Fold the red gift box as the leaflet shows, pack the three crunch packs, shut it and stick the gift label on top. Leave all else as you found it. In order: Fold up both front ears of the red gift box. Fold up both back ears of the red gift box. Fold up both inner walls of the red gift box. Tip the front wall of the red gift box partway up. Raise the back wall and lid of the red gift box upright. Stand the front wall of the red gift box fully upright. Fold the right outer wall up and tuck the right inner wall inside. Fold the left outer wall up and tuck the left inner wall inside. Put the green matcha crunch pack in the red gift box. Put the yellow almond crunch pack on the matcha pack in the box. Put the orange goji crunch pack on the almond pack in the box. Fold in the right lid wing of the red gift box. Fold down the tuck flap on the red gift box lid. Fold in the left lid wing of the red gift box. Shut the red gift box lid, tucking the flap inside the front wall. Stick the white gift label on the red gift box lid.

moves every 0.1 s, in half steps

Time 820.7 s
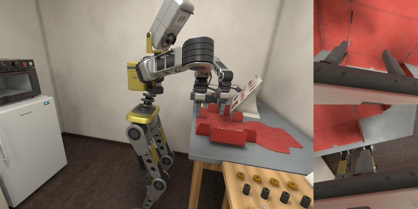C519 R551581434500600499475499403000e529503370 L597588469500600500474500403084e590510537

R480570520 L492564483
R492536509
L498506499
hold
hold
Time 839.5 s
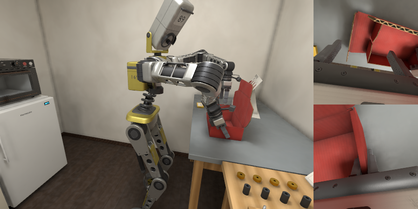C519 R592603425552584487475500403009e539520375 L609574492498600492481492402110e584506562

hold
L501502498500502500500
hold
hold
L501538498
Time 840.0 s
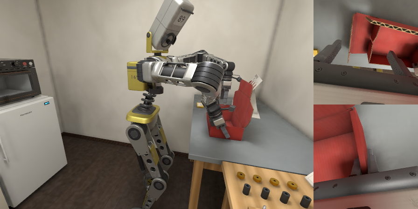C519 R592603425552584487475500403009e539520375 L609575492498600491475491404110e584507562

L502572497
L501588498499498502500
L500586496
L499586497
L500580496497498501500
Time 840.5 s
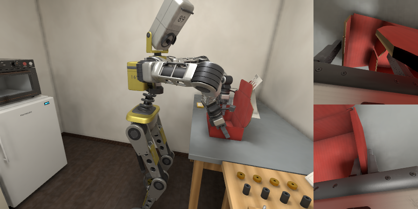C519 R592603425552584487475500403009e539520375 L609598491497600491476490404110e587517560

L499550487
L497516479496500500500e504502486
L496484476492500502500
L496466481486500503500
L495456478480500506500
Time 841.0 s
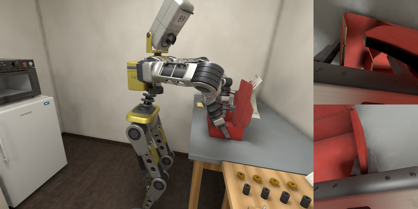C519 R592603425552584487475500403009e539520376 L608597487496598483476482404110e587519559

L494456472474500507500
L491456466469500508500
L489458465463500509500
L489464465460502510500
L494470465463500509500
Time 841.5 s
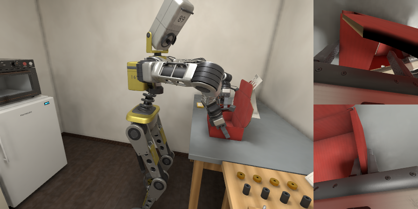C519 R592603425552584486475500403009e539520376 L606587478488588454478453415110e584521567

L494478468463500509500
L495486475466500509462
L499508497
L506526513500500500467
L502528508517500496500
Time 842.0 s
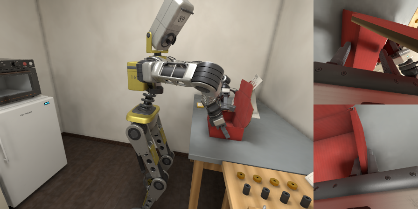C519 R592603425552584486474500403009e539520375 L606587477485580441480440423069e581527572

L502524501528500494500e518474469
L501518498528500494500
L503514499523500494495
L502514501520500494500
L500514500520500494492
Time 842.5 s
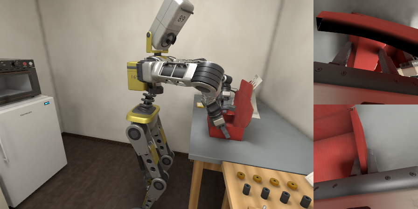C519 R592603425552584486474500403009e539520376 L606591477490592461477460411056e585522564

L499522502522498488500
L501528506523498479486
L502530508523498472500
L503530507521498468490
L504528512515496465485
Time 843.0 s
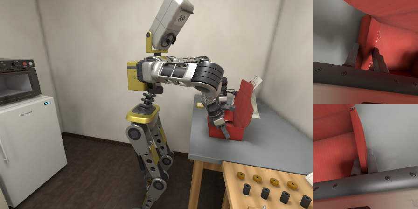C519 R592603425552584486474500403009e539520376 L606597479510597479473482405033e588517556

L503524514510496466490
L504520512508496472500
L507518512507494478494e504498483
L509514515509494479500
L510512514509494479490
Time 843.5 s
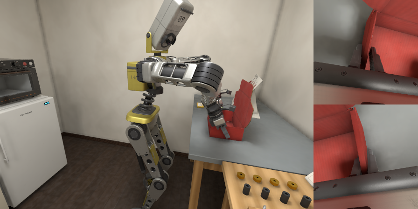C519 R592603425552584486474500403009e539520376 L607599481538592487475497403014e589515552

R502512497 L509514513503496473490
L507514507498498470500
L506516506496498481500
L506520506500498493497
L506522506
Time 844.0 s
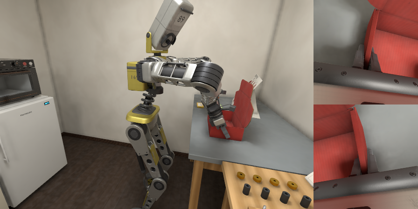C519 R592603425552584486474500403009e539520376 L608600482554583485475499403010e589518551

L504526505
L504534505
L504540505
L501542506
L501546506
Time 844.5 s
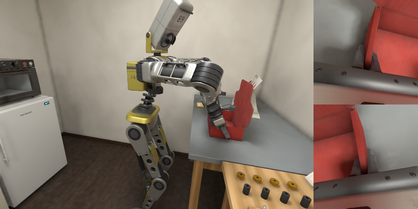C519 R592603425552584486474500403009e539520376 L608602482554583486475500403010e589520550

L501546506
L501542506501498503526
L504538505
hold
hold
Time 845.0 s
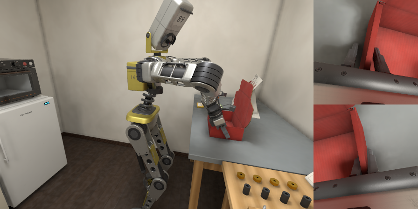C519 R592603425552584486474500403009e539520376 L607604482551585486475499403036e589520551

L507534507504498493500
L510530514516498489500
L511528519528498487500
L511526516522498488500
hold
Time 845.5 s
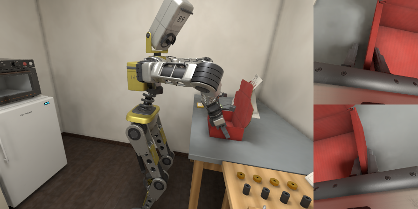C519 R592603425552584486474500403009e539520376 L608604484553585497475513404036e590519546

hold
hold
hold
R503502499500500500500
hold
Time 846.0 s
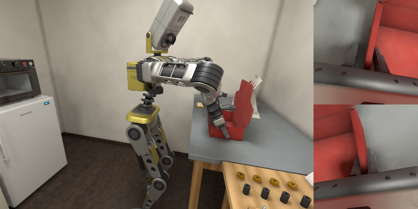C519 R592603425552584486474500403009e539520376 L608604484553585497475513404036e590519545

hold
hold
R503502499500500500525 L498482499487498501500
R502496501500500500526 L487438494476498511500
R489466502500498507500 L477404499483498515500
R477428506503498514500 L465400511498496522507
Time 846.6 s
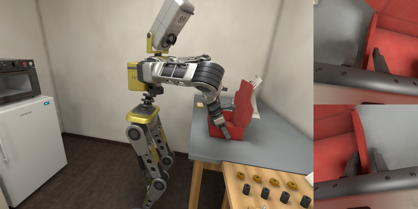C519 R591600425550586487475500403035e539518375 L605592483546588489476500403036e588513554

R471406508506500520500e478428490 L475418531502484523500
R468406506506502523500e474426493 L493444552499470521512
R459414493509516523500 L511470576494454517500
R448428474514532523503 L522488592492442516513
R439440458516546522500 L525496597492436516500e463506572
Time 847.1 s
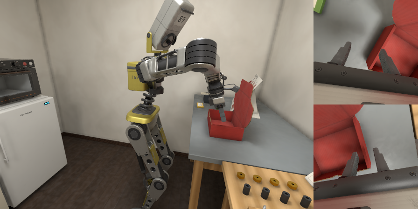C519 R581577424532594490464502407038e529503370 L604579499531595497508494401068e581506570

R434446451516554522500 L528498597492436516512e462504563
R432450447517558525500 L532500594491436513500
R432450447517560525500 L535504594491436513500
R431450448517560525500 L541508591492436516500
R436452452516554522503 L547512585492436516500
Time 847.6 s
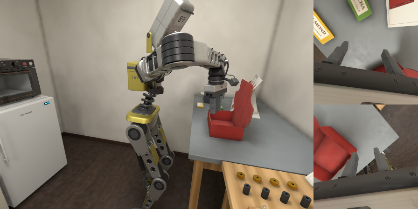C519 R563563411507600496422503438038e510501361 L613579525517599503564492424080e571510585

R460472470510534514500 L554518582493436515500
R486490489503514507500 L557520582491436513500
L560522581491436513500
L557520575491440513500
L534512543495464508500e508498491
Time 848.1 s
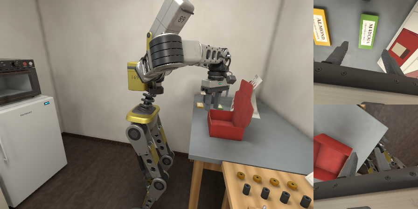C519 R558559407500600500413500451041e505502359 L628584546501600500596499473080e570514587

L512504515499488502500e502494497
hold
hold
hold
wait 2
R497500501
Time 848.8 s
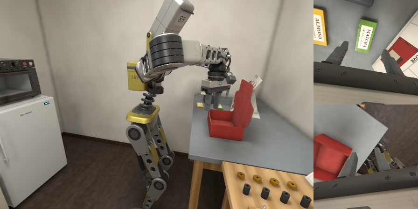C519 R558559407500600500413500451041e505502359 L629584548500600500598500478080e570514587

L500500500
hold
hold
L498532499
L498564499
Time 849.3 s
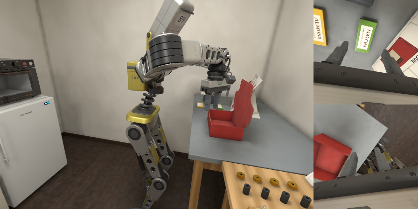C519 R558559407500600500413500451041e504502359 L629587548500600500598500478080e570514587

L498578499
L498574499
L497558498
L498538499
L500522500
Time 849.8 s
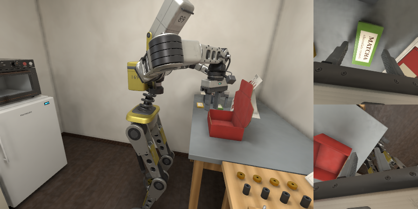C519 R558559407500600500413500451041e504502359 L629603548500600500598500478080e573520584

L500516500
L500508500
hold
hold
L500500500500500500464
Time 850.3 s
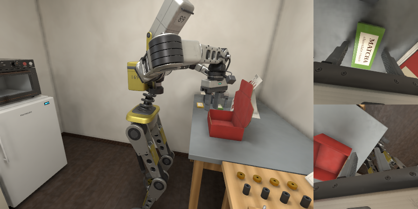C519 R558559407500600500413500451041e504502359 L629606548500600500598500478080e573521584

hold
hold
hold
L500496500
L500474500
L500446500
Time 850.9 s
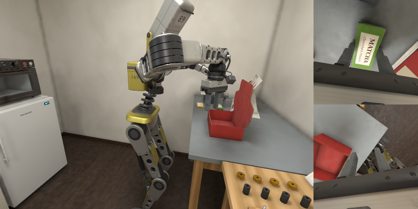C519 R558559407500600500413500451041e504502359 L629604548500600500598500478051e573520584

L500432500
L500436500
L500462500
hold
hold
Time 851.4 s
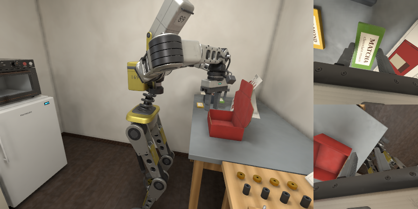C519 R558559407500600500413500451041e504502359 L629591548500600500598500478051e571517586

hold
L498458496e497478501
L492422490
L477428469
L461458449
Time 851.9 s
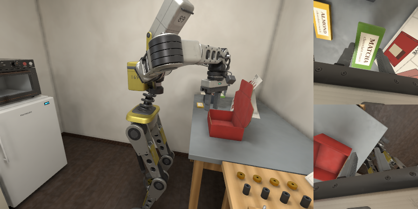C519 R558559407500600500413500451041e504502359 L625579543500600500598499478051e569512587

L450482430
L441494417500502500500
L443498411
L447500409499502502500e528486463
L453502406e535480449
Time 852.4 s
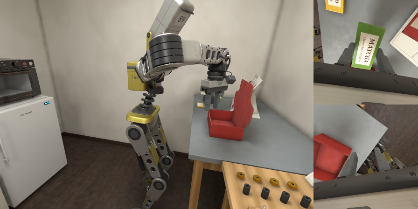C519 R558559407500600500413500451041e504502359 L611578520500600500597500477051e573509582

L458502402
L465500399
L471500398
L471500398500502500500
L471502398
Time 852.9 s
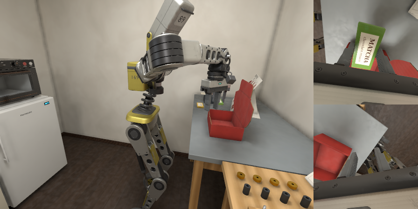C519 R558559407500600500413500451041e504502359 L602578493500600501597500476051e584506563

L472500396e527492410
L473500397e520492406
Re497494501 L473500397498502499500e515496407
L472502399e509504408
L473508404e503508410
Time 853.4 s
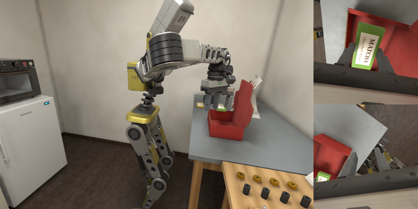C519 R558559407500600500413500450041e504501359 L595578466500600500597500475051e589505538

L478522417e500516419
L491548444e501532439
L502576471e503544459
L512596489
L512598496
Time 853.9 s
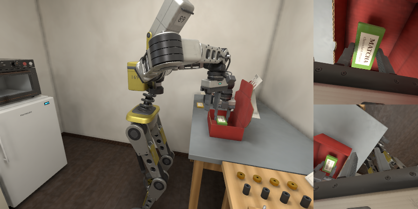C519 R558559407500600500413500451041e504501359 L594596455500600500597500476051e589514523

L508574498500502500500
L504542500
L502518501
L499506502500500500517
hold
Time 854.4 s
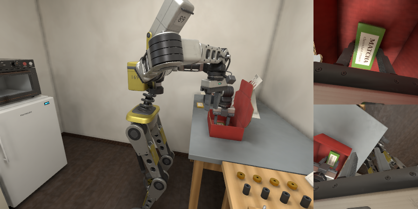C519 R558559407500600500413500451041e504501359 L595605455500600500597500475067e589521521

hold
hold
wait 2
L493456500
L486412503
L486394507
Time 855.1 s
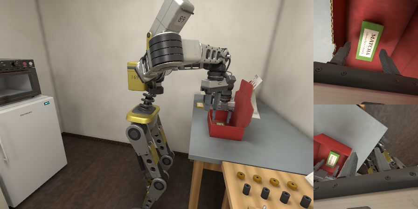C519 R558559407500600500413500451041e504501359 L593593455500600500597500475068e590516523

L486404515
L490428534
L494454558500498500503
L498480584e497476582
L501498598e494486594
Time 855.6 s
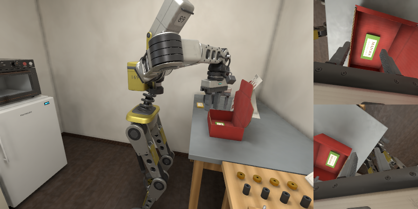C519 R558559407500600500413500451041e504501359 L591579470501600500597499476071e589505537

L501508605501498503500e488496600
L503508606
L503506606
L500506607500498500503
L500508607
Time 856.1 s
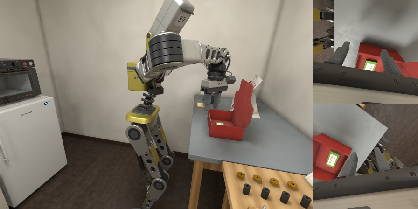C519 R558559407500600500413500451041e504501359 L591581499500600499597500477074e583506565

L503508606e450510592
L503506606
L501506605503498499503
L500508607
L503506606502498501500
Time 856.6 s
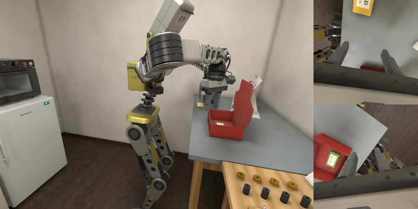C519 R558559407500600500413500451041e504501359 L592583527500600500598500478077e566511590

L503506606
L503506606502498501503
L500508607
L502506601501498498500
L500504562
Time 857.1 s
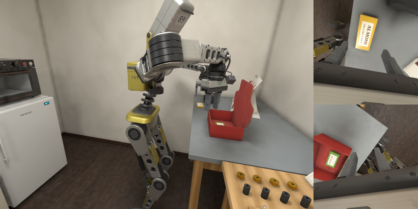C519 R558559407500600500413500451041e504501359 L592584555500600499598500480080e543522605

hold
L502500501502500501500
hold
hold
L499532497
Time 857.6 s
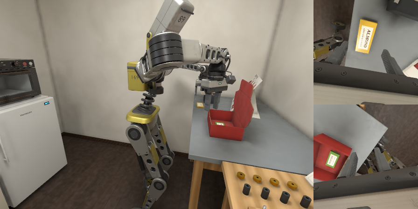C519 R558559407500600500413500451041e504501359 L592585555500600500598500480080e541522606

L499564497
L499578497
L498572499
L498556499
L500538500
